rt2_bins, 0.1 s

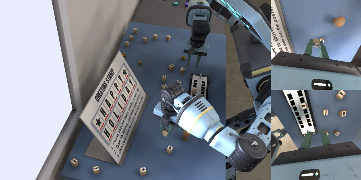R 374 -70 131, 0 1 -100, 99 -12 0, 32. L 493 349 106, 1 0 -100, -93 38 -1, 21. Base. Camera 563 1089 1033, 6 -72 -69, -99 -10 2

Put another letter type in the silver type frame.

0 133 106 127 128 128 128 181 118 108 128 128 128 132 231 128 128 128
